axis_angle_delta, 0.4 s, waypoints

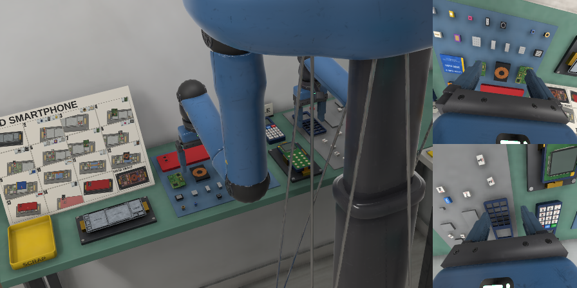R 465 -154 54, -1 1 -100, -1 100 1, 67. L 374 239 82, 0 0 -100, 0 100 0, 94. Base. Camera -842 538 1006, 79 -23 -57, -34 -94 -9

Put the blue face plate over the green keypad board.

right position: 1.1 -1.8 -1.5; rotation: -0.88 -0.46 0.03 0.5
left position: -0.1 0.0 0.0
base: 0.0 0.0 0.0
